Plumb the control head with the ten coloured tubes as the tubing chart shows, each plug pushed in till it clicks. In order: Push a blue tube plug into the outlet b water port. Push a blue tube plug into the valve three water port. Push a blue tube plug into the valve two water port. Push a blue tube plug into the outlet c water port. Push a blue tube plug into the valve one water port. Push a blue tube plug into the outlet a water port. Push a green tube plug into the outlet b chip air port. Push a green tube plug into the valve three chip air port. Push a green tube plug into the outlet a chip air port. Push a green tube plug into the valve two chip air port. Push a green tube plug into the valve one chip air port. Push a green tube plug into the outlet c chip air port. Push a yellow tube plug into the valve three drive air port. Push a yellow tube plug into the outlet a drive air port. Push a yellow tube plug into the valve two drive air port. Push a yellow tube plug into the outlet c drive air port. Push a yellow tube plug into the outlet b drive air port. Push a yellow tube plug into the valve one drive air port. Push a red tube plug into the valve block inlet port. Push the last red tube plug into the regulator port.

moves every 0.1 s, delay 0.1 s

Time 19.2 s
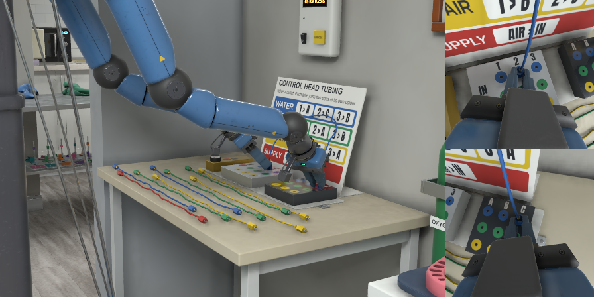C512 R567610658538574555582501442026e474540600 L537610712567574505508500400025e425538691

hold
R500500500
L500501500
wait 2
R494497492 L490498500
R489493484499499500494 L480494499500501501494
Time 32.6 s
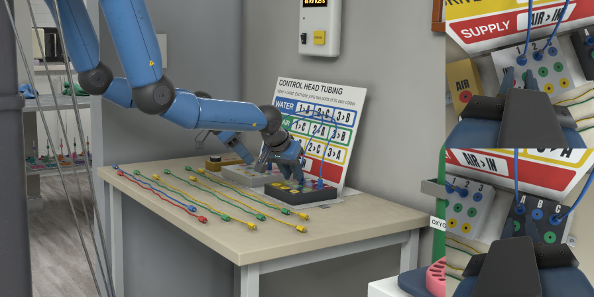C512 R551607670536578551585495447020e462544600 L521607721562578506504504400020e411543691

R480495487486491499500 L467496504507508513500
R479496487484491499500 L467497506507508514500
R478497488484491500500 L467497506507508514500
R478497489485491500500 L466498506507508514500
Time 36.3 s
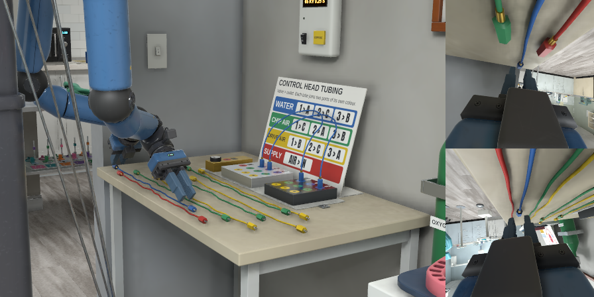C512 R483615634548567443576500565020e442547593 L417616746463567564414500449020e374545674

R507506497 L497506505501500500500
R505502502
R502502502
R501503501
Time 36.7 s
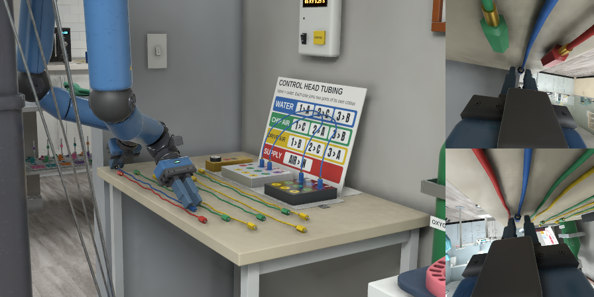C512 R486617632548567443576500565020e443547594 L416618748463567564414501449020e375546674

L500500500
hold
hold
R500501500500500500479 L500500500500500500480
hold
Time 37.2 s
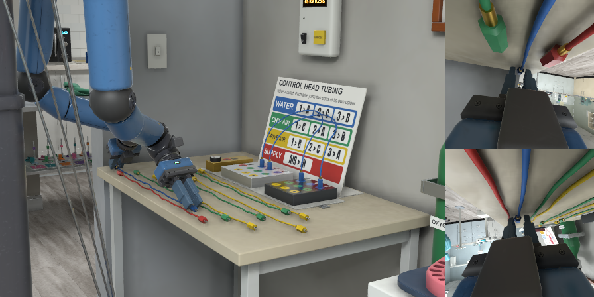C512 R486618633548567443576500565021e443547594 L416618747463567564414501449020e375546674

hold
hold
hold
hold
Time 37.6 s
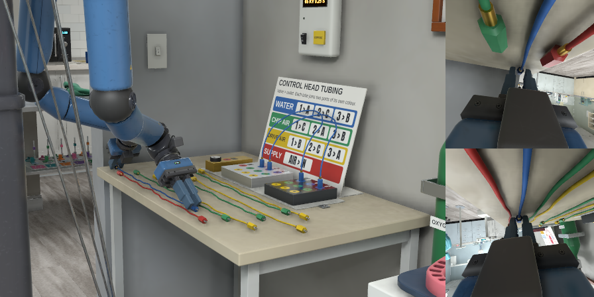C512 R486618632548567443576501565014e443547594 L416618747463567564414501449016e375546674

hold
hold
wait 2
R506489499504500502500 L507487499496500498500
R514476498508501506500 L514474497491499496500
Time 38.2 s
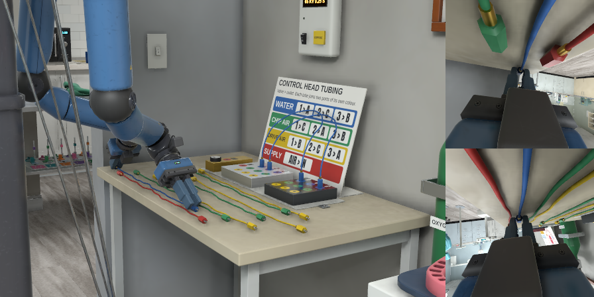C512 R487616633547569445576500565014e442547592 L417616747464569563414501450014e374545674

R522469496511502509500 L523469494488498493500
R529468495512502510500 L531468491486498491500
R534470495513503510500 L538470490485497491500
R537473495514505510500 L541474490484496491500
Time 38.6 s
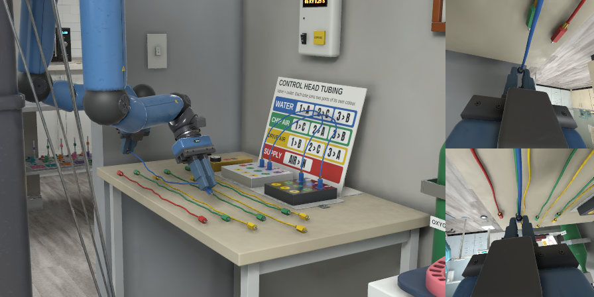C512 R499602631533584458579500562014e440547586 L430602744471584546416501446014e379546676

R539476496514506510500 L543477489484495490500
R540478496513506509500 L545479489485494490500
R540480496513508509500 L546481488486493490500
R539482496514509508500 L545482487487492490500
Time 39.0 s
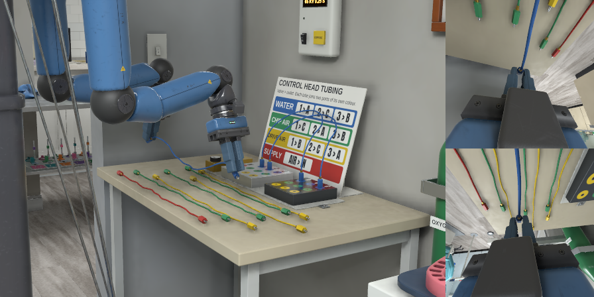C512 R516592629516595475585500553014e446547592 L449593739482595524420500439014e392547684

R538483496513510507500 L545484486488491490500
R537484497512512506500 L545485486489490490500
R535485498511514505500 L543487486490489491500
R532487500510515504500 L541488486492487492500
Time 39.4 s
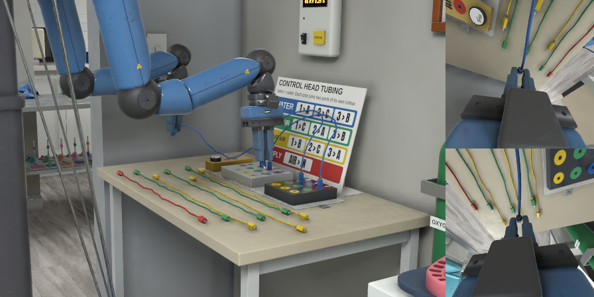C512 R533585627503600492593500537014e461544598 L469586733494600506430500428014e404545691

R528489501509516502500 L538490486494486493500
R524490502508517501500 L535491486495486493500
R521491503506517501500 L533492486496485494500
R519492505505518500500 L531493487497485495500
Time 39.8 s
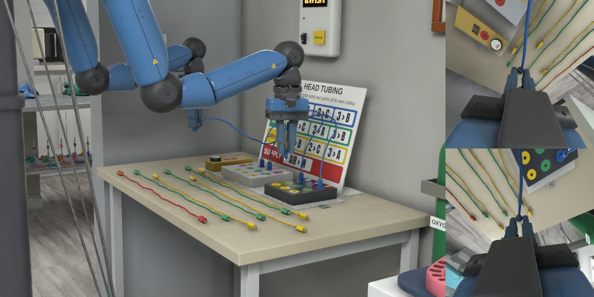C512 R544581628499600504599500513014e471541599 L485582727503600498448500414014e413542694

R516494507505518500500 L530494487498484495500
R514495508504518500500 L529495487498484496500
R513495510504518499500 L528496487498485496500
R512495512504518499500 L528497486499485495500
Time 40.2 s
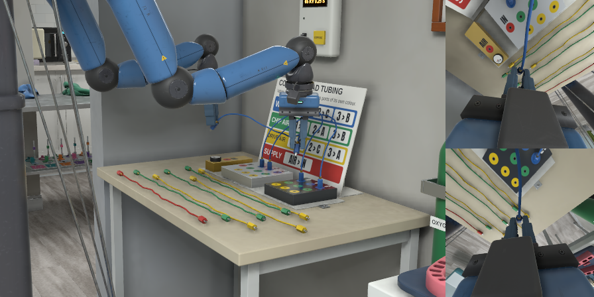C512 R551579632502599510599500484014e476539600 L498580721510599497470500405014e420540694

R510497515505518499500 L528497485499485494500
R509498518507517498500 L530497484499485493500
R508498522508516496500 L533498483499486491500
R507499526510515495500 L534500482499488489500
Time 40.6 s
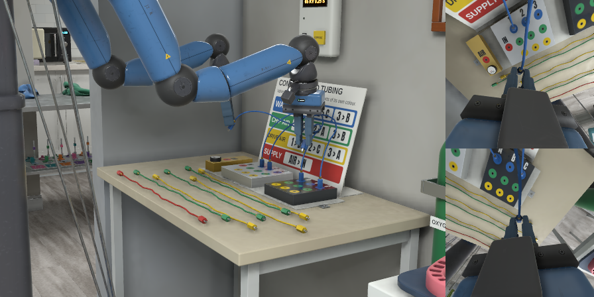C512 R555578640509598518591500459014e477539602 L512579714521598499493501400014e425538692

R507502530512512493500 L536502482499490486500
R506505533514509492500 L536504483500492484500
R505510534515507491500 L535508484500495482500
R505515533516504490500 L534513486501497481500
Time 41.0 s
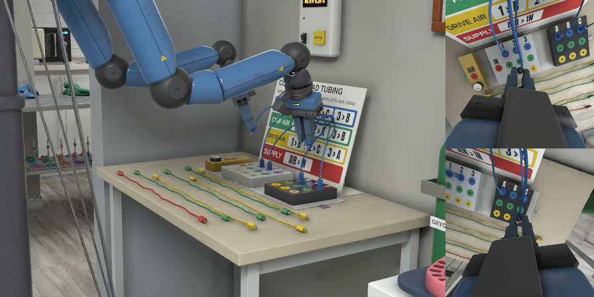C512 R558580654523591535584500445014e472540602 L528582706542591502505500400014e426538689

R506524531516502489500 L531523490501498481500
R507534528514502489500 L528533493502498482500
R507540519511501492500 L520539497502499486500
R506541511507500495500 L513540500501500491500
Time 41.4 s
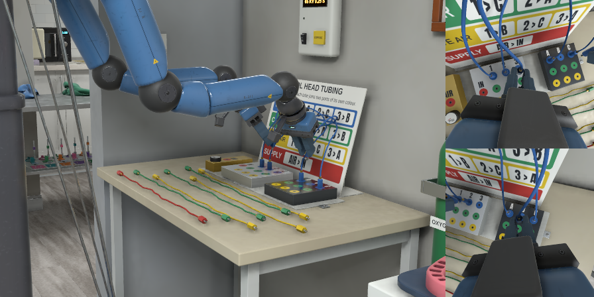C512 R561594666536578552582500443014e468542601 L540595703563578506509500400014e425539687

R503534505504500497500 L506534501500500495500
R501525501 L502525501
R500513499500500499500 L499513501501500499500
hold
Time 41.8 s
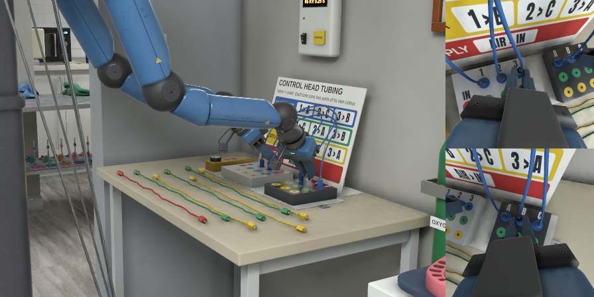C512 R562605667538575554582500442014e470541602 L542606703567574506509500400014e428537688

R499501500 L499500500
hold
hold
hold
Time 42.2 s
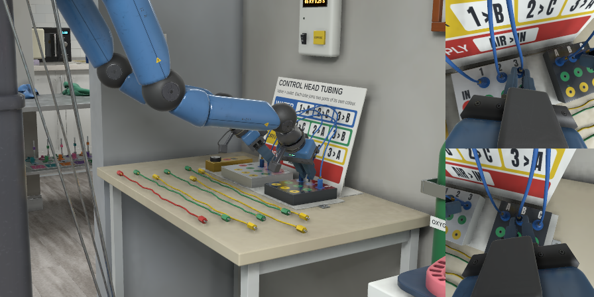C512 R562606667538575554582500442014e470541602 L542606703567574506509500400014e428537688

R500501499497499496500 L500502500
R500503499494499493500 L500504500499501500500
R500505500496500495500 L500505500
R500506500 L499505500500500500500
